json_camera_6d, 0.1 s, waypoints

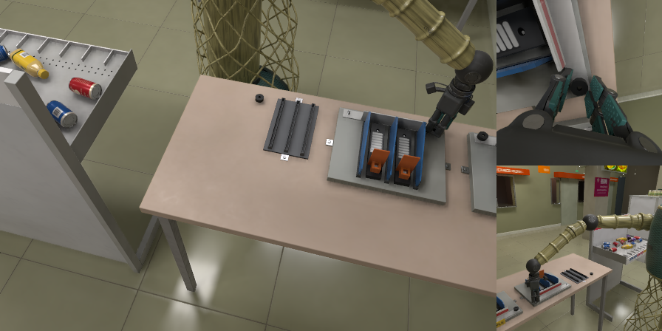R 583 -123 1225, 0 56 83, 70 -58 40, 34. Base. Camera 990, 1 -56 -83
{"arm": {"position": [0.583, -0.123, 1.225], "rotation": [-0.709, -0.583, 0.396, 0.705, -0.585, 0.401], "gripper": 0.034}, "base": [0.000, 0.000, 0.000]}

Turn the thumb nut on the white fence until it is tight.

{"arm": {"position": [0.583, -0.123, 1.225], "rotation": [-0.840, -0.449, 0.304, 0.542, -0.694, 0.474], "gripper": 0.034}, "base": [0.000, 0.000, -0.001]}
